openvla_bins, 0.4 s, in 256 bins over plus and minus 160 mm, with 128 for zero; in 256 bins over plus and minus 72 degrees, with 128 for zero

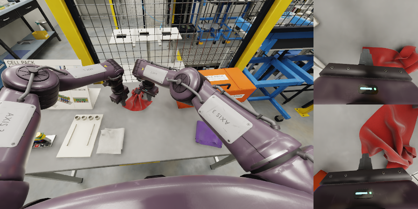R -48 -35 772, -1 60 80, -84 -43 32, 0. L -216 -3 763, 1 60 80, 50 -69 52, 0. Base. Head -6 53. Camera 627, 0 -60 -80

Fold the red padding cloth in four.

124 141 119 128 128 128 0 123 141 119 128 128 128 0 144 121 128 128 128
